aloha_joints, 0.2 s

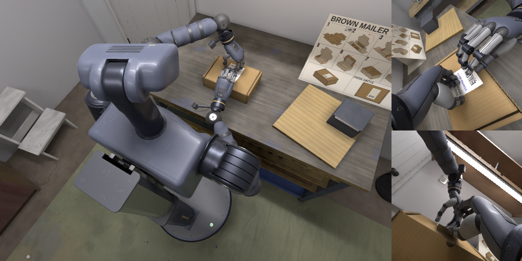R joints 7 13 -53 107 94 46 -91, 517 15 918, 92 13 -37, 37 5 93, 33, tips 15 24 124, 21 72 125, 4 72 125, -13 73 122, -27 75 109. L joints 75 15 -75 61 94 -78 -49, 589 29 893, -6 19 -98, 5 98 19, 31, tips 15 -23 125, 21 -69 125, 4 -70 125, -13 -71 122, -27 -73 109. Torso joints 670. Base. Camera -80 -258 1722, 32 29 -90, 49 -86 -11
[1.313, 0.261, -1.309, 1.059, 1.647, -1.364, -0.864, 0.32, 0.015, -0.023, 0.125, 0.021, -0.069, 0.125, 0.004, -0.070, 0.125, -0.013, -0.071, 0.122, -0.027, -0.073, 0.109, 0.129, 0.219, -0.917, 1.871, 1.636, 0.801, -1.596, 0.35, 0.015, 0.024, 0.124, 0.021, 0.072, 0.125, 0.004, 0.072, 0.125, -0.013, 0.073, 0.122, -0.027, 0.075, 0.109, 0.670, 0.000, 0.000, 0.000]

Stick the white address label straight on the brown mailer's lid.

[1.304, 0.248, -1.322, 1.034, 1.639, -1.365, -0.873, 0.45, 0.015, -0.023, 0.125, 0.021, -0.080, 0.126, 0.004, -0.082, 0.129, -0.013, -0.071, 0.122, -0.027, -0.073, 0.109, 0.118, 0.221, -0.923, 1.881, 1.628, 0.806, -1.598, 0.36, 0.015, 0.022, 0.124, 0.021, 0.073, 0.125, 0.004, 0.071, 0.125, -0.013, 0.073, 0.122, -0.028, 0.075, 0.109, 0.670, 0.000, 0.000, 0.000]
